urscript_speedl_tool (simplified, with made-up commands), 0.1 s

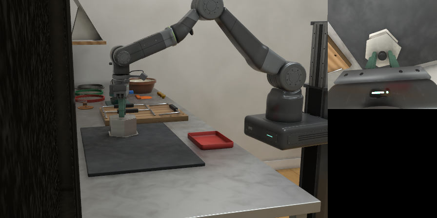R -163 332 1484, 0 100 0, -1 0 -100, 33. Camera 429, 0 21 98, 100 0 0

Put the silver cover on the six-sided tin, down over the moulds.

speedl(in_tool([0.000, 0.000, 0.000, 0.00, 0.00, 0.00]), a=5)
rq_move(130)
